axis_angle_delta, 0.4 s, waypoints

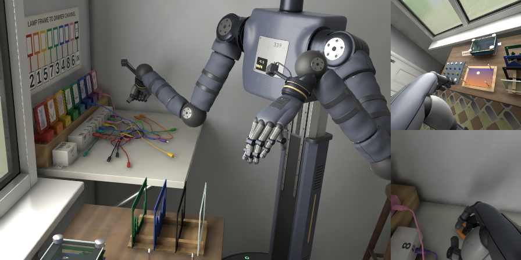R 210 -713 89, 30 -39 -87, -83 -56 -4, 7, tips 17 31 106, 18 63 108, 6 44 74, -10 40 66, -21 39 59. L 423 292 260, 0 0 -100, -100 0 0, 96, tips 15 12 123, 21 -106 124, 4 -106 125, -13 -107 122, -28 -104 102. Base. Camera 1149 934 646, -59 -74 -34, -79 61 5

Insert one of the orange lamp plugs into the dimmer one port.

right position: -7.4 0.1 -3.5; rotation: 0.12 -0.76 -0.63 1.2; gripper: 0.7; thumb: 0.0 0.0 0.0; index: 0.0 -0.1 0.0; middle: 0.0 -0.1 0.0; ring: 0.0 0.0 -0.1; little: 0.0 0.0 -0.1
left position: 0.0 0.0 0.0
